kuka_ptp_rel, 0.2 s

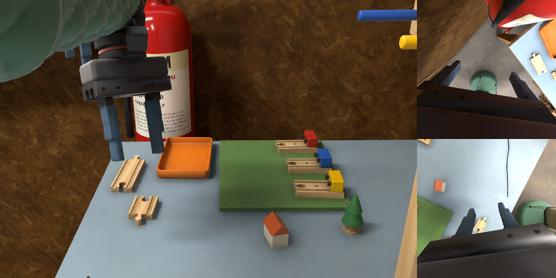R joints 77 48 -89 103 -110 105 -41, 753 -312 158, -9 -39 -92, -99 -8 13, 51. L joints 49 25 -42 97 52 -116 46, 814 133 180, 0 0 -100, 0 -100 0, 110. Torso joints 819. Camera 545 -829 427, 48 77 -43, 84 -54 -2

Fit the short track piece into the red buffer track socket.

R: PTP_REL {A1 0.89, A2 -2.86, A3 -3.71, A4 -3.62, A5 3.67, A6 -1.71, A7 16.12}
L: PTP_REL {A1 0.03, A2 -0.01, A3 0.01, A4 0.06, A5 0.02, A6 -0.08, A7 0.06}
